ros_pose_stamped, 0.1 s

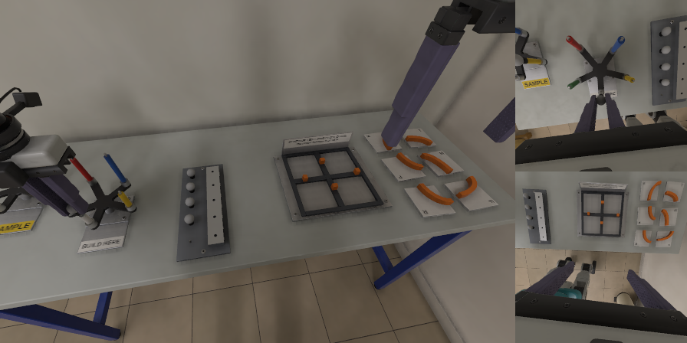R 360 -254 334, 0 0 -100, 0 -100 0, 128. L 419 355 120, 0 0 -100, 10 -100 0, 21. Base. Camera 148 -4 515, 66 -4 -75, -6 -100 0
right_pose: {position: {x: 0.3598, y: -0.2540, z: 0.3336}, orientation: {x: -1.000, y: 0.001, z: 0.000, w: 0.000}}
right_gripper: {position: 0.1280}
left_pose: {position: {x: 0.4194, y: 0.3547, z: 0.1196}, orientation: {x: -0.999, y: -0.049, z: 0.001, w: 0.000}}
left_gripper: {position: 0.0205}
base: {forward: 0.0000, left: 0.0000, turn_left: 0.000}

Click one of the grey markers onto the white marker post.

right_pose: {position: {x: 0.3598, y: -0.2541, z: 0.3336}, orientation: {x: -1.000, y: 0.001, z: 0.000, w: 0.000}}
left_pose: {position: {x: 0.4193, y: 0.3537, z: 0.1156}, orientation: {x: -0.999, y: -0.049, z: 0.000, w: 0.000}}
left_gripper: {position: 0.0001}
base: {forward: -0.0001, left: 0.0000, turn_left: 0.000}
